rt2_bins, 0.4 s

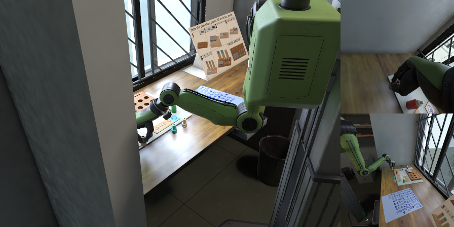R 473 -136 820, 2 0 -100, 100 7 2, 5, tips 16 35 124, 24 54 125, 7 55 125, -10 42 56. Base. Camera 215 738 1552, 14 -81 -57, -99 -16 -2

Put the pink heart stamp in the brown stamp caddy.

0 142 75 159 125 107 96 255 128 128 128 128 128 128 128 128 128 128 128 128 128 128 128
